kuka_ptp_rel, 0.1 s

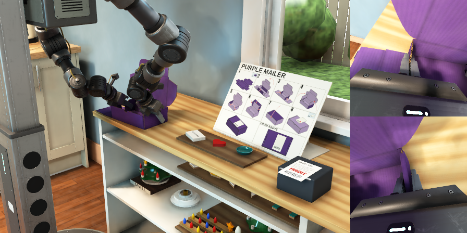R joints 48 11 -117 79 -8 -60 120, 471 -60 22, 59 6 -80, 8 -100 -1, 16. L joints 27 20 -105 78 57 -54 59, 463 149 35, 79 5 -61, 6 -100 0, 2. Torso joints 926. Base. Camera -579 -1349 634, 62 70 -34, 75 -66 -1

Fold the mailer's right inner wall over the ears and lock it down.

R: PTP_REL {A1 -0.17, A2 -0.17, A3 -0.28, A4 -0.56, A5 0.37, A6 0.34, A7 -0.06}
R: GRIP(16.1)
L: GRIP(0.2)
